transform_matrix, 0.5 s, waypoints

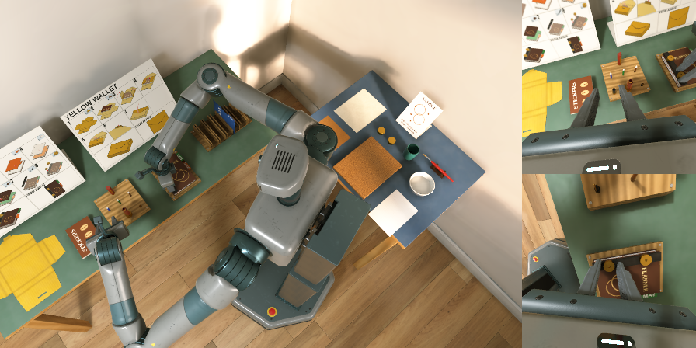R 538 63 50, 0 0 -100, 81 -59 0, 34. L 579 337 186, 58 -27 -77, -42 -91 0, 44. Base. Camera -71 398 1628, 19 -34 -92, -84 -54 3
right matrix: 0.586 0.810 0.002 0.538 0.810 -0.586 -0.001 0.063 0.000 0.003 -1.000 0.050; gripper: 0.034
left matrix: 0.697 -0.421 0.581 0.579 -0.322 -0.907 -0.271 0.337 0.641 0.002 -0.767 0.186; gripper: 0.044
base: 0.000 0.000 0.000

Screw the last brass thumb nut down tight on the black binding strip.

right matrix: -0.562 0.827 0.002 0.538 0.827 0.562 -0.001 0.063 -0.002 0.001 -1.000 0.050
left matrix: 0.697 -0.421 0.581 0.579 -0.322 -0.907 -0.271 0.337 0.641 0.002 -0.768 0.186
